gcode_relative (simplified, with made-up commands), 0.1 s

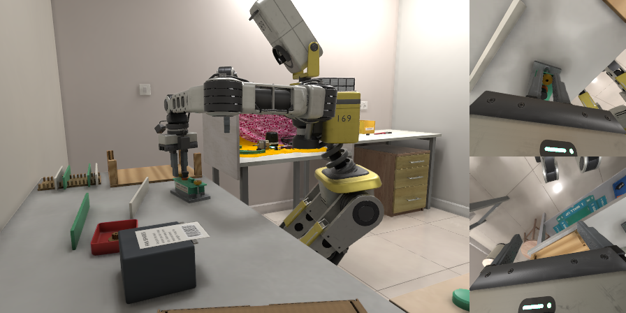R 310 -171 915, 0 0 -100, 0 100 0, 110. L 455 125 807, 0 0 -100, -78 -62 0, 20. Base. Camera 284 1124 1022, 0 -99 -17, -100 1 -2

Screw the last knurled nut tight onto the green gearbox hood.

T2 G91 G1 X-1.4 Y-0.4 Z0.0 A0.0 B0.0 C-12.0 S0.0
